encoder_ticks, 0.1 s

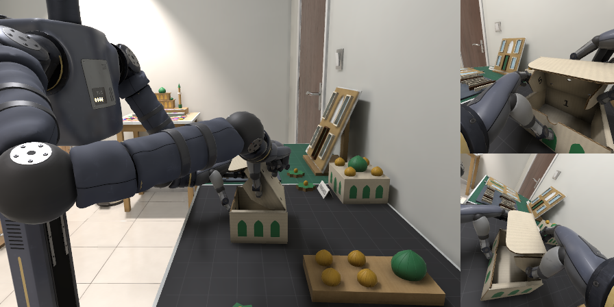R joints 51 47 -60 102 96 -43 -32, 524 -71 133, 7 37 -93, 36 86 37, 65, tips 15 8 125, 23 96 124, 6 82 125, -10 41 60, -22 41 55. L joints 27 14 -81 108 127 103 -52, 475 13 79, 81 -17 -57, -49 -73 -47, 96, tips 15 22 118, 21 -115 118, 4 -114 121, -13 -114 117, -27 -110 98. Torso joints 677. Base. Camera 532 -797 378, -12 96 -24, 99 11 -2
2631,2578,1369,3206,3144,1558,1683,65,15,8,125,23,96,124,6,82,125,-10,41,60,-22,41,55,2352,2211,1130,3276,3495,3215,1454,96,15,22,118,21,-115,118,4,-114,121,-13,-114,117,-27,-110,98,677,0,0,2048

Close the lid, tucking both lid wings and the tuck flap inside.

2660,2556,1368,3156,3205,1474,1669,85,15,-6,124,24,104,124,6,98,125,-10,41,62,-22,40,55,2320,2189,1173,3266,3477,3223,1447,96,13,25,114,21,-115,119,4,-115,121,-13,-115,117,-28,-112,97,677,0,0,2048
